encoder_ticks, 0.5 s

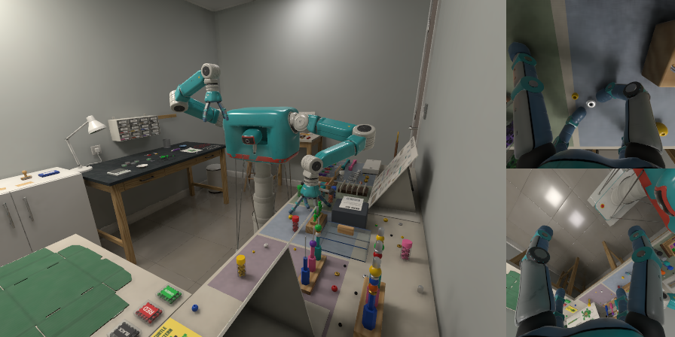R joints 107 36 -50 96 115 -114 2, 349 -60 398, 0 0 -100, 0 100 0, 126, tips 0 -73 123, 72 0 123, 0 72 123, -72 0 123. L joints 20 82 -38 119 -106 75 86, 335 425 0, 0 -1 -100, 70 72 0, 24, tips 0 19 111, 94 0 110, 0 -18 111, -92 0 112. Torso joints 424. Base. Camera 1261 728 496, -81 -51 -29, -53 85 -5
3269,2459,1481,3142,3354,753,2076,126,0,-73,123,72,0,123,0,72,123,-72,0,123,2277,2981,1610,3397,839,2898,3028,24,0,19,111,94,0,110,0,-18,111,-92,0,112,424,0,0,2048

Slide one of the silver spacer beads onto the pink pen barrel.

3269,2459,1480,3141,3354,752,2076,126,0,-73,123,72,0,123,0,72,123,-72,0,123,2276,2981,1611,3395,839,2897,3026,16,0,15,112,96,0,108,0,-14,112,-96,0,108,424,0,0,2048
